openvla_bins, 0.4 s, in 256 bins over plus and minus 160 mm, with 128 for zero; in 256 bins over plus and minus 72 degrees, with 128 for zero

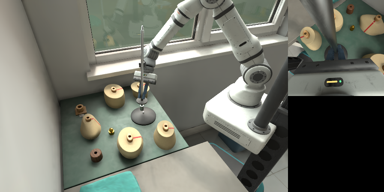R -12 2 939, -20 98 -3, -96 -19 22, 11. Base. Camera 721, 0 -79 -61

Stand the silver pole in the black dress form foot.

133 130 129 128 125 126 1 128 128 128
